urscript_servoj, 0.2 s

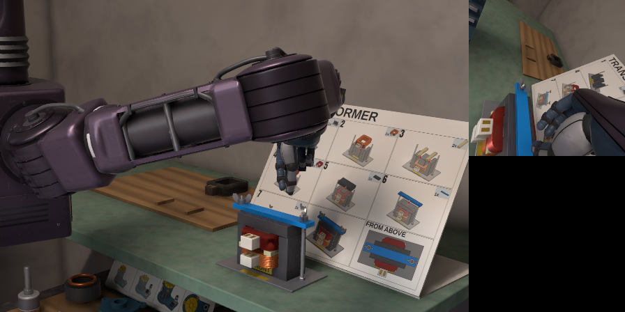R joints 117 53 -113 109 118 -49 -21, 467 -110 162, 0 1 -100, 38 93 1, 13, tips 13 27 104, 20 52 105, 5 52 105, -8 34 55, -18 33 50. Torso joints 580. Base. Camera -156 -1007 454, 49 84 -22, 87 -50 1
servoj([2.0502, 0.9189, -1.9673, 1.8940, 2.0663, -0.8610, -0.3714])
rq_move(214)
set_thumb([0.013, 0.027, 0.104])
set_index([0.020, 0.052, 0.105])
set_middle([0.005, 0.052, 0.105])
set_ring([-0.008, 0.034, 0.055])
set_little([-0.018, 0.033, 0.050])
set_torso([0.580])
set_base([0.000, 0.000, 0.0000])

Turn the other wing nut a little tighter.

servoj([1.9740, 0.9156, -1.8870, 1.7960, 2.1836, -0.9811, -0.6549])
set_thumb([0.014, 0.027, 0.105])
